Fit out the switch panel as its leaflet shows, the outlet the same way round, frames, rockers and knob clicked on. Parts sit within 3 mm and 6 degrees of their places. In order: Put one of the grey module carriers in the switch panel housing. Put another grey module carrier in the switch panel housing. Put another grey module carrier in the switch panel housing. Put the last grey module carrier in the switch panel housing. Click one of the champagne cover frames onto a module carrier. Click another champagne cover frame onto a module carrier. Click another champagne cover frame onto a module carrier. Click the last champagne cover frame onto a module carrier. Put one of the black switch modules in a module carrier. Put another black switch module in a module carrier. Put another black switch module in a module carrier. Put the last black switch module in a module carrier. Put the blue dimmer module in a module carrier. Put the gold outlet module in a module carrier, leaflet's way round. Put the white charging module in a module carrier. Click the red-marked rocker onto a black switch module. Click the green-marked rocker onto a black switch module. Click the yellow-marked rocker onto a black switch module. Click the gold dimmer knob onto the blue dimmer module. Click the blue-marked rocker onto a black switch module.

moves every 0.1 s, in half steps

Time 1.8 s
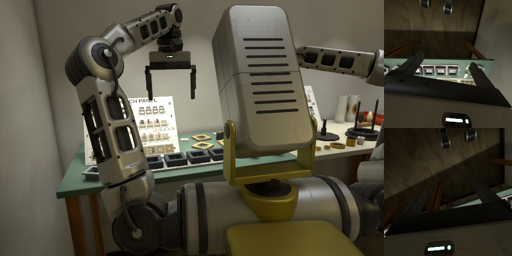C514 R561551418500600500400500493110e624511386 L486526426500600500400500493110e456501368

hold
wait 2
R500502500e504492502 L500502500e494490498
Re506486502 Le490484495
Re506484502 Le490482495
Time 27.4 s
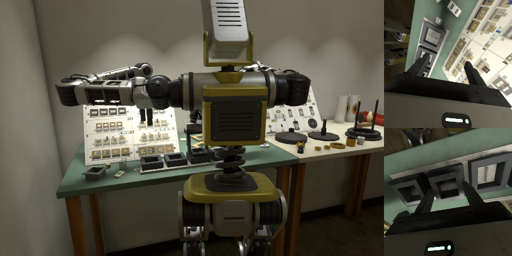C514 R505594503500600500404500472069e567512526 L450562505500600500452500588084e399522456

R500510500
R500512500
R500510500
R500506500
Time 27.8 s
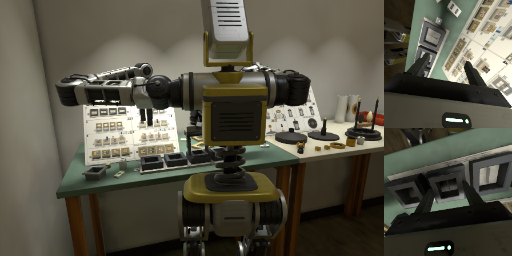C514 R505597503500600500404500472069e567513526 L450562505500600500452500588084e399522456

hold
hold
R500500500500502500510
R500500500500502500508
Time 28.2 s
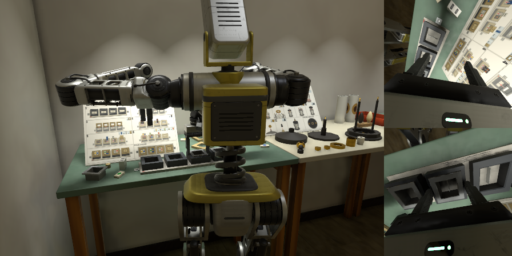C514 R505597503500600500404500473077e567514526 L450562505500600500452500588084e399522456

hold
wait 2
R500490500
R500476500
R510458507500502500500
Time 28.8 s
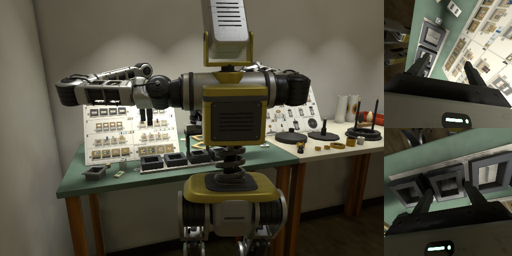C514 R505594503500600500404500473077e568512526 L450562505500600500452500588084e399522456

R525444516500508500500
R552454534500516500500
R576474552500526500500
R594490563498532500500e604484498
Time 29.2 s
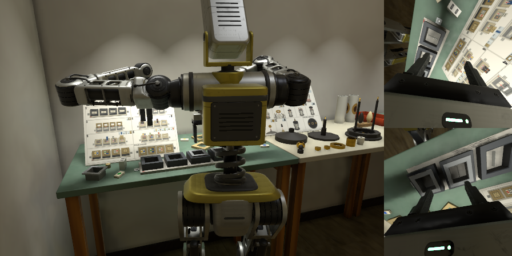C514 R513586508500600501402500482077e582506527 L450562504500600500452500588084e399522456

R600498565498534500507
R600500565500534500500
R600502565500534498500
R600502565500534498500
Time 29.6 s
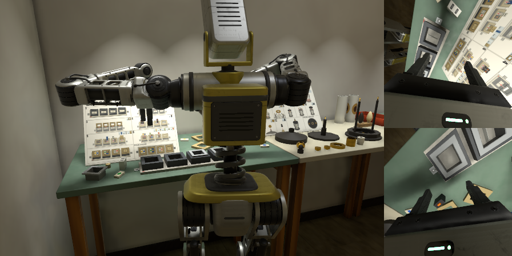C514 R535585523499600500400499508084e606505524 L450562505500600500452500588084e399522456

R599500567500532500500
R599500567500532500500e577500461
R599502567500534498500
R599500567500534498500
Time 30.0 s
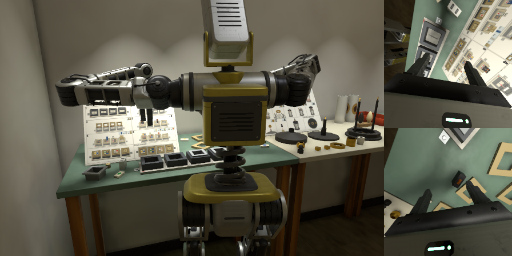C514 R560585540499600500407499536084e624506516 L450562504500600500452500588084e399522456

R600500565500534498500
R592502561500532500500
R580502554500526500500
R559500538500520498500
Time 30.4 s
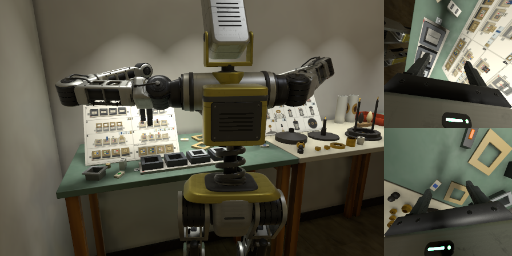C514 R580585554499600499418499557084e633510509 L450562505500600500452500588084e399522456

R536500525500512498500
R517500513500506500500
hold
hold
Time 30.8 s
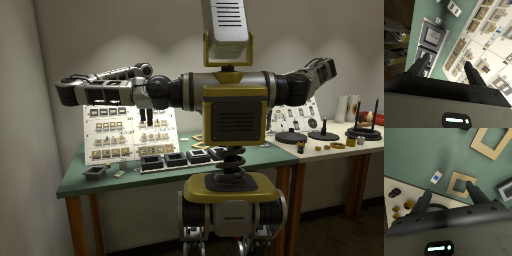C514 R585585557499600499421500562084e635510508 L450562505500600500452500588084e399522456

hold
hold
hold
R498500498
hold
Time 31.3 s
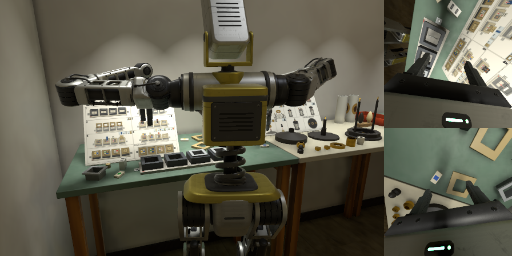C514 R585585557499600499421500562084e634510508 L450562505500600500452500588084e399522456

hold
hold
B499500506
B499500518
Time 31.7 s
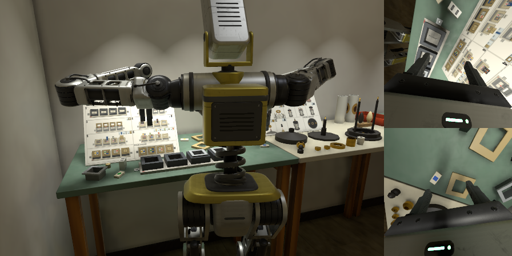C514 R584585557499600499421500561084e634510509 L450562504500600500452500588084e399522455

R498498500 B499500533
B499500547
R498500502 L498500498 B498500558
B498500565
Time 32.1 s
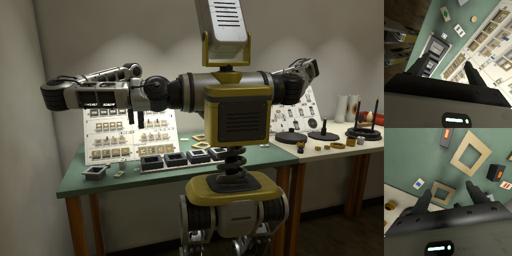C514 R564585564499600499412500548084e624510522 L441562489500600500438500579084e398522437

R498500500 B498500569
B498500570
B497500567
R500500500502500500500 B498500560
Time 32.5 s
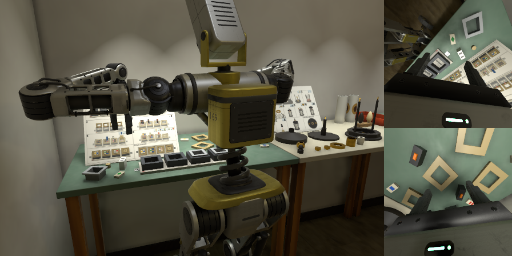C514 R538585567500600499404500528084e604510539 L433562469500600500423500564084e402523408

R502500500 B498500551
B499500540
R502500500 B499500526
L500500502 B500500511
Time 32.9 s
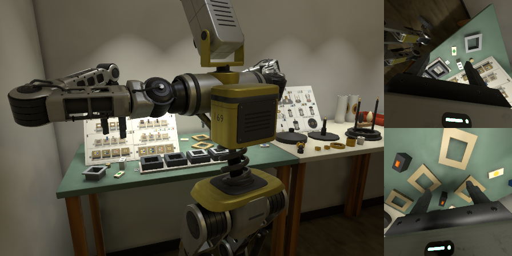C514 R524585567500600500402500518084e592510547 L430562458500600500417500556084e408523391

R504500500
hold
R500500500
L500500500
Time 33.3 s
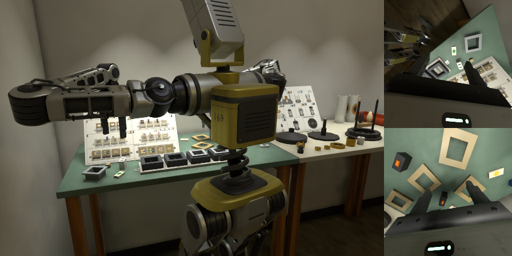C514 R525585567500600500402500518084e592510547 L430562458500600500417500556084e408522391

hold
hold
R509500511 L494500504500508500500
R522500526 L483500507500520500500
R543500547 L469500512500538500500
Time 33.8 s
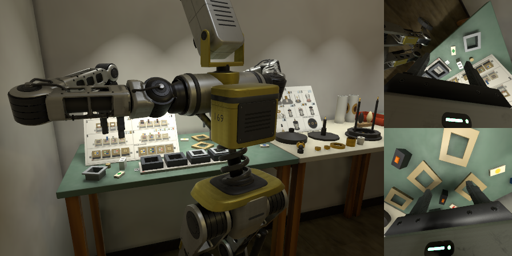C514 R527585570499600500402499518084e593511547 L429562459500600500421500561084e407522392

R561500567 L457500515500554500500
R572502581 L448500520500566500500
R580502590 L442502524500574500500
R583500594e510506497 L440510524500576502500
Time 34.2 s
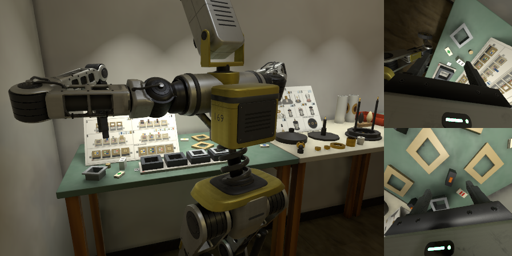C514 R540585584499600500402499518084e599514546 L419562463501600500452500588084e407521393

R580504590 L440524522500572502500
R567520575502502498500 L451548518500562500500
R550536556 L461570513502550500500
R526538532 L475578508502534502500
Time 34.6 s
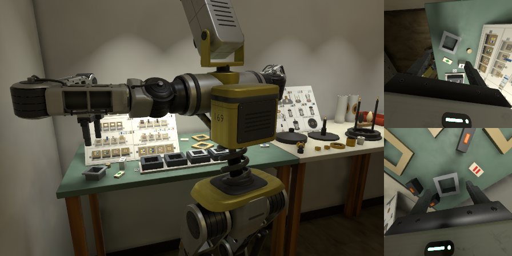C514 R557589604500600500402500519084e598517547 L406572467501600500505500600084e406520395

R507532511 L486578505500518502500
R500520502 L494574502500508500500
L498566500
R500500500e502500500 L500552500e498512504
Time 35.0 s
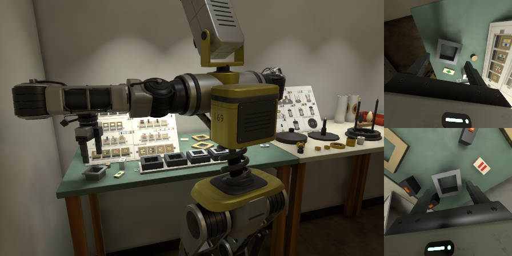C514 R558594605500600500402500519084e596520547 L404589468500600499514500599084e405521397

Re500498500 L500538500
L500520500
hold
hold
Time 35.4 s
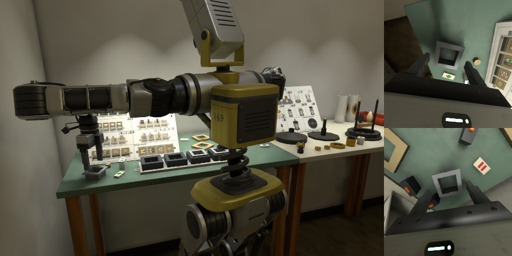C514 R558594605500600500402500519084e596519547 L404594468500600500513500599084e405522398

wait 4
R502500500
hold
hold
hold
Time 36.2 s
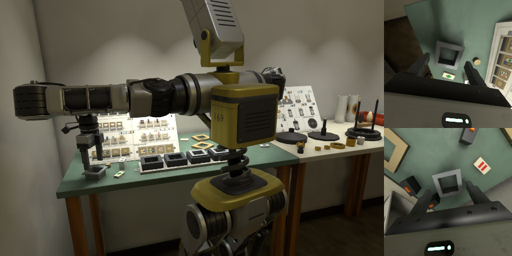C514 R558594605500600500402500519084e596519547 L404594468500600500513500599084e405522398

R500512502
R498526502500500502500
R498530502
R500526500
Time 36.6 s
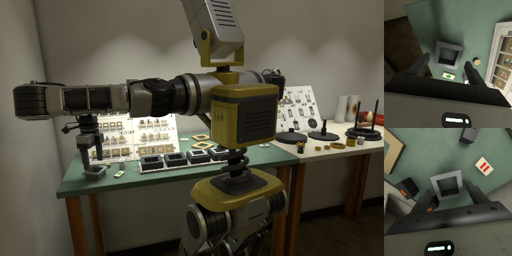C514 R558598606499600500402499519084e595522548 L404594468500600500513500599084e405522398

R500514500
R500504500500500500474
hold
R500500500
